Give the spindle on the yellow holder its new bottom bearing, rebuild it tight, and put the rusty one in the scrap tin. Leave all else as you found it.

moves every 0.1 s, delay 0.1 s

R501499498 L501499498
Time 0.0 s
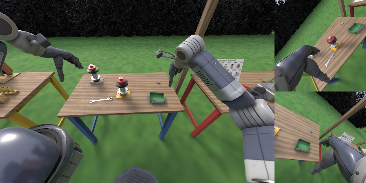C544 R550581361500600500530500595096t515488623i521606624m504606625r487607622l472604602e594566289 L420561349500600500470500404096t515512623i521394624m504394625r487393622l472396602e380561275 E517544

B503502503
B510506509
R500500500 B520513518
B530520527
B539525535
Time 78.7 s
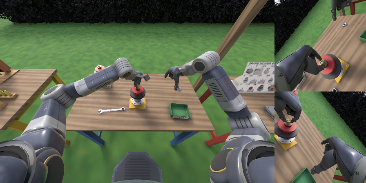C550 R553602354500600500467500594070t515489623i516604624m506543574r490540566l478539560e608591281 L501611357500600500457500410004t515468624i516440625m506456566r490459558l479460552e416580309 E500550

L499492499e499492502
L497485499m500499498r499499499l500499499
L493479499
L481481500500501500500
L463491501r500499499
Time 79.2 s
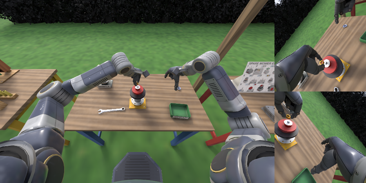C550 R553602354500600500467500594070t515489623i516604624m506543574r490540566l478539560e608591281 L499605357500600500456500410005t515468624i516441625m507455563r490458556l478459551e415576310 E500550

L449499502500501500500e464507476
L445503502500502500500e463508472
L445504502500502500500e466508470
L446504502500502500500
L447504502
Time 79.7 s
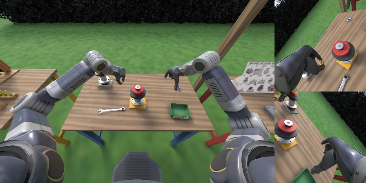C550 R553602354500600500467500594070t515489623i516604624m506543574r490540566l478539560e608591282 L472605359500600500454500411005t515468624i516441625m507455563r490457556l478459551e399579297 E500550

L447504502500502500500
L447504501e481505472
L446504502500501501500
L447507502500502501500
L450513502500502500500
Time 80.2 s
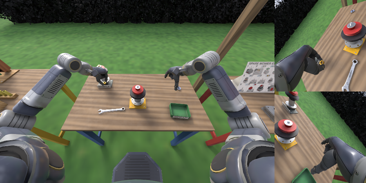C550 R553602354500600500467500594070t515489623i516604624m506543574r490540566l478539560e608591282 L442607361500600500451500413005t515468624i516441625m507455563r490457556l478459551e387584281 E500550

L455522501500502500500e495512479
L463533501e498515481
L473543500e503519485
L485549500e507523488
L494551500e510524491
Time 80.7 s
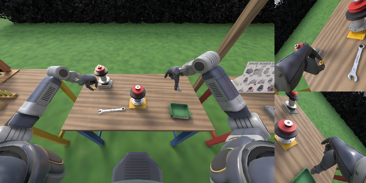C550 R553602354500600500467500594070t515489623i516604624m506543574r490540566l478539560e608591282 L422625362500600500449500414005t515468624i516441625m507455563r490457556l478459551e385592270 E500550

L498552499e512524492
L500552499e513522493
L500552499e513520495
L501547499e513517497
L501536499e511513499
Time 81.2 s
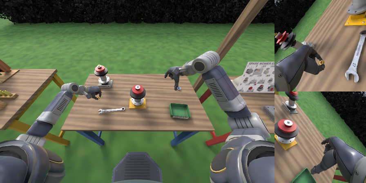C550 R553602354500600500467500594070t515489623i516604624m506543574r490540566l478539560e608591282 L421654362500600500449500414005t515468624i516441625m507455563r490457556l478459551e391604265 E500550

L501525499e508509500
L500516499
L500509499
L500503499
hold
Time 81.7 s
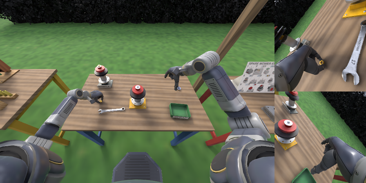C550 R553602354500600500467500594070t515489623i516604624m506543574r490540566l478539560e608591282 L421665362500600500449500414005t515468624i516441625m507455563r490457556l478459551e395609265 E500550

hold
hold
hold
L500498499
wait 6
L501499499
Lt501489497i502510497
Lt500496499i500504499
Lt500501500i500499500
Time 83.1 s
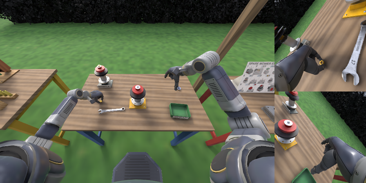C550 R553602354500600500467500594070t515489623i516604624m506543574r490540566l478539560e608591282 L421664362500600500449500414005t515468624i516440625m507455563r490457556l478459551e395609264 E500550

Lt500502500i500498500
Lt500503500i500497500
Lt500504500i500496500
Lt500511500i499489500m500499503r500502503l501502502
Lt500518500i499481500m500501506r500502506l501502505
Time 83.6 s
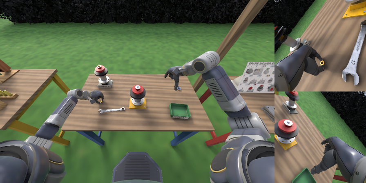C550 R553602354500600500467500594070t515489623i516604624m506543574r490540566l478539560e608591282 L422664362500600500449500414012t515472624i516436625m507455563r490458556l478459551e395609264 E500550

Lt500516500m500500506r500501505l500501504
Li500490500m500500506r500500503l500501503
Lm500501505r500500502l500500502
Lm500501504r500500502
Li500499500m500501503r500500502l501500502
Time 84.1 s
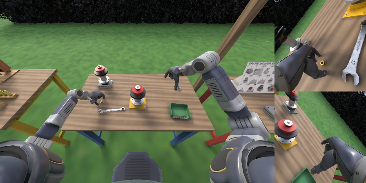C550 R553602354500600500467500594070t515489623i516604624m506543574r490540566l478539560e608591282 L422664362500600500449500414038t515490624i515417625m507456572r490459562l478461556e395609264 E500550

Lr500500502
Lr500500502l500500502
Lr500500502l500500502
L500498499
L500487499
L501474500
L508465500
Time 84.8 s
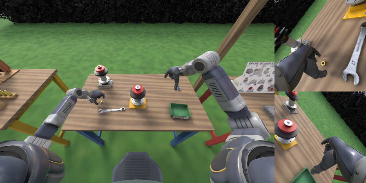C550 R553602354500600500467500594070t515489623i516604624m506543574r490540566l478539560e608591282 L422661362500600500449500414038t515490624i515417625m507456574r490459565l479461560e394609264 E500550

L518462501e492487509
L527463503500499500500e494486514
L533465504500498500500e498487518
L537465504e500487521
L537465504500498500500
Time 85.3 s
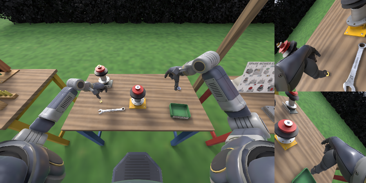C550 R553602354500600500467500594070t515489623i516604624m506543574r490540566l478539560e608591282 L434641364500600500451500413038t515490624i515417625m507456574r490459565l479461560e391602270 E500550

L536466504
L536466504500499499500
L536466503500498499500
L536466503500498500500e509479530
L536465504
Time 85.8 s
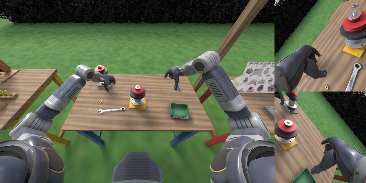C550 R553602354500600500467500594070t515489623i516604624m506543574r490540566l478539560e608591282 L454623366500600500454500411038t515490624i515417625m507456574r490459565l479461560e394595283 E500550

L536466504500499500500
L535467504500498500500
L532469503500498500500
L524477502
L515485501e509488512
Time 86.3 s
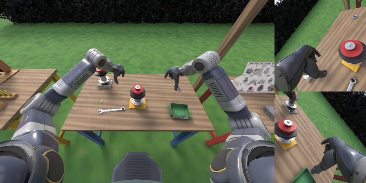C550 R553602354500600500467500594070t515489623i516604624m506543574r490540566l478539560e608591281 L472606369500600500456500410038t515490624i515417625m507456574r490459565l479461560e402583299 E500550

L507493500e504492506
hold
hold
hold
hold
hold
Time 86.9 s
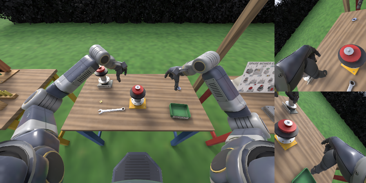C550 R553602354500600500467500594070t515489623i516604624m506543574r490540566l478539560e608591281 L475603369500600500456500410038t515490624i515417625m507456574r490459565l479461560e404579302 E500550

hold
L499499498
hold
L499500499
L499500499500499500500
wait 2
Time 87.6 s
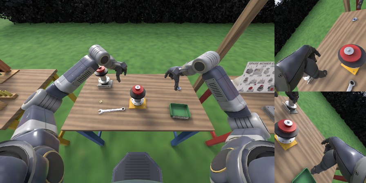C550 R553602354500600500467500594070t515489623i516604624m506543574r490540566l478539560e608591281 L475603369500600500457500410038t515490624i515417625m507456574r490459565l479461560e404580302 E500550

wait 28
Li500499500m500500501
Lt500505501i502493501m499499512
Lt500513501i505487501m498487534
Lt500519499i506481499m499457547
Lt500517498i506487499m501443537
Li505491498m502453516
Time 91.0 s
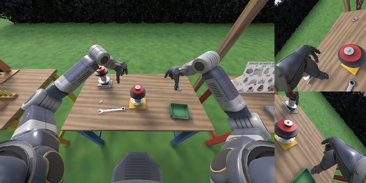C550 R553602354500600500467500594070t515489623i516604624m506543574r490540566l478539560e608591281 L475603369500600500457500410075t515505625i520399626m505431619r490459565l479461560e404580302 E500550

Li503497499m501474501
hold
hold
Lm500499500
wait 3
L510503494t500492501i500502500m500504500
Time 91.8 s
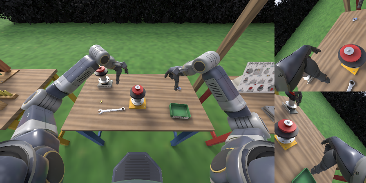C550 R553602354500600500467500594070t515489623i516604624m506543574r490540566l478539560e608591281 L475603369500600500457500410096t515512623i524397625m506393625r490459565l479461560e404580302 E500550

L522507489t500484501i500511500m500512500
L529509485t500484501m500512500
L532510483t500487500i500507499m500512500
L532511484t500494500i500509499m500512500e516503509
L530510485t500496500i500501500m500501500e515502508
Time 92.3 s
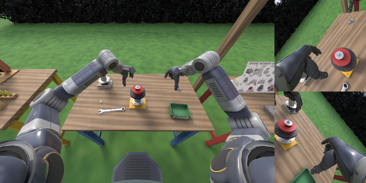C550 R553602354500600500467500594070t515489623i516604624m506543574r490540566l478539560e608591281 L486607364500600500457500410073t515495624i524408625m506406625r490459565l479461560e409582305 E500550

L524509487t500491500i500504500m500502500r500500499l500500499e513503506
L518510489t500499500i500501500m500501500r500500501l501500500
L515510491t500495500i500504500m500505500r500501500l500500499
L513508493t500502500m500503500r500500501l500500501
L507504496t500498500
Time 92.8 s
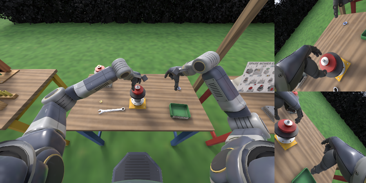C550 R553602354500600500467500594070t515489623i516604624m506543574r490540566l478539560e608591281 L499613357500600500457500410060t515489624i524414625m506413625r490460566l479461559e416584308 E500550

L501501498t500502500i500502500m500502500
hold
hold
hold
hold
L500499499
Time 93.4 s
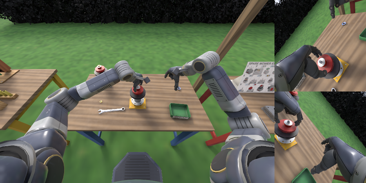C550 R553602354500600500467500594070t515489623i516604624m506543574r490540566l478539560e608591281 L501614357500600500457500410058t515489624i524417625m506416625r490459566l478461560e417585308 E500550

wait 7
Lt500496500i500504500m500504500
L499500499t500488500i500512500m500512500
Li500512500m500512500
Lt500489500i500512500m500512500
Lt500490500i500513500m500512500
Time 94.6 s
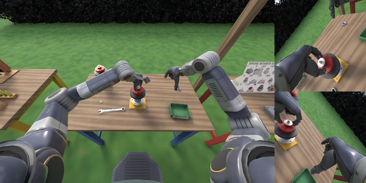C550 R553602354500600500467500594070t515489623i516604624m506543574r490540566l478539560e608591281 L501614357500600500457500410036t515479624i524428626m506427625r490459566l478461560e417585308 E500550

Lt500491500i500513500m500512500
Lt500498499i500503499m500502499l501500499
Lt501488496i499505497m500505496r500500498l501500498
Lt502479493i498508496m500509494r500500497l501500497
L499500498t503478493i498511496m500511495r500500497
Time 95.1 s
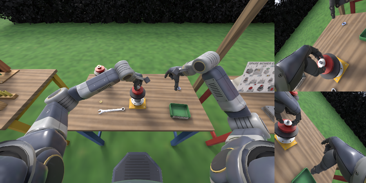C550 R553602354500600500467500594070t515489623i516604624m506543574r490540566l478539560e608591281 L501614357500600500457500410029t515475624i524433626m506431625r490459565l479461559e417584308 E500550

Lt502479494i498513497m500513496r500500497l501500497
Lr500500497
Lr500500497l500500498
Lt502479494r500500497l500500498
hold
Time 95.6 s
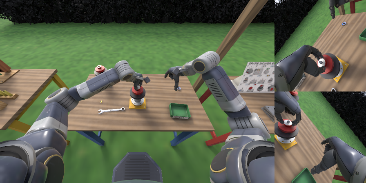C550 R553602354500600500467500594070t515489623i516604624m506543574r490540566l478539560e608591281 L501614357500600500457500410027t515475624i524433626m507431626r490460561l479461555e417585308 E500550

Lr500499497l500499498
hold
hold
Lr499499498l500499499
hold
hold
Lt503479494i498512496r500498499l500499499
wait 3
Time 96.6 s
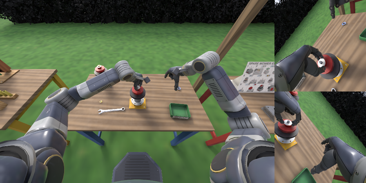C550 R553602354500600500467500594070t515489623i516604624m506543574r490540566l478539560e608591281 L501614357500600500457500410027t516475624i524433625m507431626r490457556l478458551e417585308 E500550

hold
hold
hold
R487503506499499502500t500502501i500498501 L499492499
R474507514498498504500i500499501 L498483499
R463510519498496506500 L489478499500501500500
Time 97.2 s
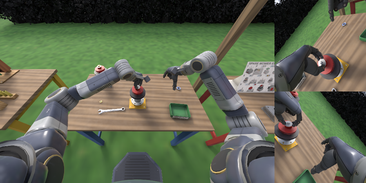C550 R549603357497600499466500594069t515489623i516604624m506543574r490540566l478539560e606591283 L501612357500600500457500410022t516470623i524434625m507432625r490457556l478458551e417584308 E500550

R457511521498496507500 L477477499e484490496
R454511517497496507500 L462490498500501500500t500492497i498510497m499510496e472498486
R454512511498496506500 L451505500t499496499i499506499m499505499e466510476
R464510504 L458511502500501500500t497512506i501496503m500498504r500503510l501503509e471513476
R483505500500499501500 L479506501t498511506i501497503m501497504
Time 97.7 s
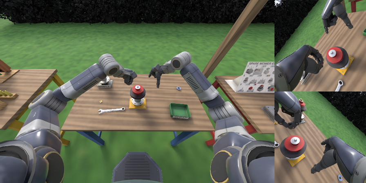C550 R526610366487599493459500591067t515491624i516602625m506543574r490540566l478539560e595593295 L484608358500600500456500410000t517455619i522445623m506446621r490457556l478458551e407583303 E500550

Lt498509504i501497502m501495503
L503499499t500494498i500503499m500503499r500500502l500500501
Lt500498500i500501500m499500500r500500501l500499500
Lt501491498i500504499m500504499r500500499l500499499
Lt502486495i499506498m500506497r500500497l501500497
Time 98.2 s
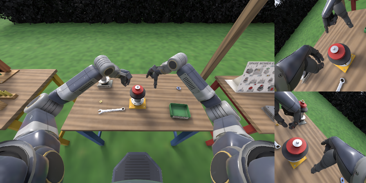C550 R524610366486599493459500591067t515491624i516602625m506543574r490540566l478539560e593593296 L481609358500600500455500411003t515461623i523443625m506443624r490460566l478461559e403584300 E500550

R502499498 Lm500506497r500500498l501500498
R510496495 Lt500503500i500494501m500494501
R518494492 Lt499524504i501480502m500479503r500500502l500500502
R521493490 Lt499535503i501478501m500471502
R521494490 Li500478500r500500502
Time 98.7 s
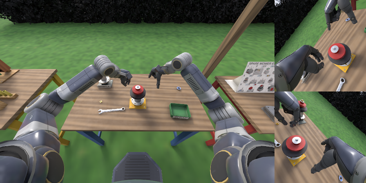C550 R529609364486599494459500591067t515491624i516602625m506543574r490540566l478539560e595594294 L482609358500600500455500411019t516467624i524433626m506433625r490460564l479461558e404584300 E500550

R518494491 Ll500500501
R515495493 L501500499t500506500i500494500r500500501
R508497495 L505500500
R502498498 L509500500
L510500500
